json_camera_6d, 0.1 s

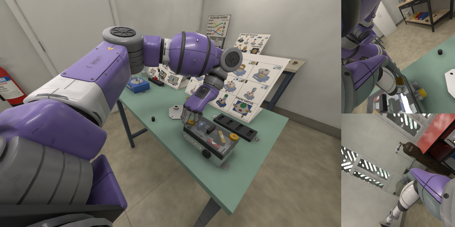R 453 -41 -146, 55 -54 63, 83 42 -36, 96, tips 15 -12 123, 21 106 124, 4 106 125, -13 107 122. L 79 30 429, 0 79 61, 77 -39 50, 27, tips 16 -25 125, 24 -68 126, 6 -68 125, -10 -42 56. Base. Head 49 37. Camera 374, 0 -79 -61
{"right": {"position": [0.453, -0.041, -0.146], "rotation": [0.067, -0.728, -0.682, 0.832, 0.419, -0.365], "gripper": 0.096, "thumb": [0.015, -0.012, 0.123], "index": [0.021, 0.106, 0.124], "middle": [0.004, 0.106, 0.125], "ring": [-0.013, 0.107, 0.122]}, "left": {"position": [0.079, 0.030, 0.429], "rotation": [-0.633, -0.469, 0.615, 0.774, -0.389, 0.500], "gripper": 0.027, "thumb": [0.016, -0.025, 0.125], "index": [0.024, -0.068, 0.126], "middle": [0.006, -0.068, 0.125], "ring": [-0.010, -0.042, 0.056]}, "base": [0.000, 0.000, 0.000], "head": [0.863, 0.654]}

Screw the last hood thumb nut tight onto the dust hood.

{"right": {"position": [0.453, -0.041, -0.147], "rotation": [0.066, -0.728, -0.683, 0.832, 0.418, -0.365], "gripper": 0.096, "thumb": [0.015, -0.012, 0.123], "index": [0.021, 0.106, 0.124], "middle": [0.004, 0.106, 0.125], "ring": [-0.013, 0.107, 0.122]}, "left": {"position": [0.078, 0.029, 0.430], "rotation": [-0.912, -0.248, 0.327, 0.410, -0.558, 0.721], "gripper": 0.034, "thumb": [0.015, -0.022, 0.124], "index": [0.024, -0.072, 0.126], "middle": [0.006, -0.071, 0.125], "ring": [-0.010, -0.040, 0.064]}, "base": [0.000, 0.000, 0.000], "head": [0.863, 0.654]}
